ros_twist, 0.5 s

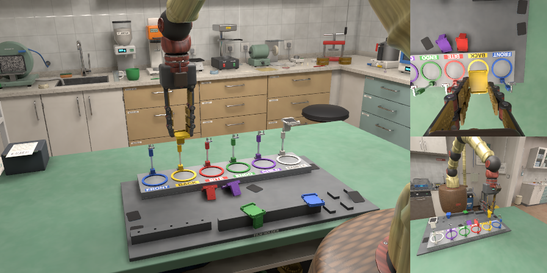R 752 36 176, 2 0 -100, 20 98 0, 36. Base. Camera -114 394 483, 84 -42 -34, -46 -89 -3

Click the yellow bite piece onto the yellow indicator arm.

twist: {linear: {x: -0.002, y: 0.000, z: 0.000}, angular: {x: -0.01, y: 0.00, z: 0.00}}
gripper: {position: 0.051}
cmd_vel: {linear: {x: 0.000, y: 0.000}, angular: {z: 0.000}}
